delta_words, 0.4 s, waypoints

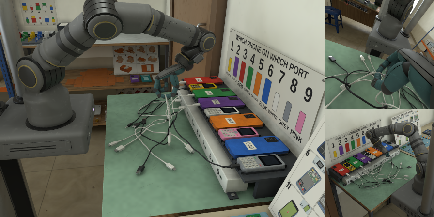R 11 359 747, -4 93 -37, -99 0 11, 0, tips 15 31 90, 16 42 92, 6 38 53. Base. Camera 502, 1 46 89, 100 -1 0

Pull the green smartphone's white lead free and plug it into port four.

R left 11 up 24 away 32 tipaway 0t501509495i503491494m500500500 B500500500
